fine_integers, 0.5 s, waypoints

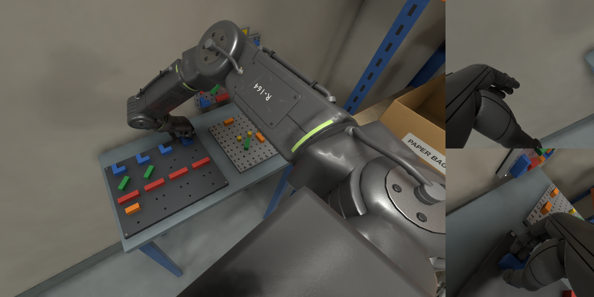R 567 -230 919, -1 0 -100, -4 -100 0, 21, tips 12 23 105, 20 56 105, 6 56 105, -8 34 56, -18 33 50. L 460 221 1209, 0 0 -100, -100 0 0, 81, tips 13 10 103, 18 -89 104, 3 -90 105, -11 -90 102, -24 -88 86. Base. Head -38 53. Camera 112 -45 1479, 47 -38 -80, -62 -78 0
56707,-22975,91850,-31390,645,106,2068,1239,2279,10475,1987,5576,10549,567,5639,10511,-799,3359,5581,-1780,3310,4989,45984,22103,120853,22208,-22204,-23,8060,1264,1034,10330,1774,-8904,10425,332,-8953,10525,-1054,-9009,10211,-2367,-8787,8574,0,0,0,-6719,9238

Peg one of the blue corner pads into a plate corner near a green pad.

56772,-22990,90981,-31397,607,64,0,1294,3500,10219,1925,4514,10361,479,4817,10369,-802,3406,5560,-1739,3317,4928,46004,22120,120842,22215,-22220,-45,8060,1264,1034,10330,1774,-8904,10425,332,-8953,10525,-1054,-9009,10211,-2367,-8787,8574,-11,-9,0,-6719,9236
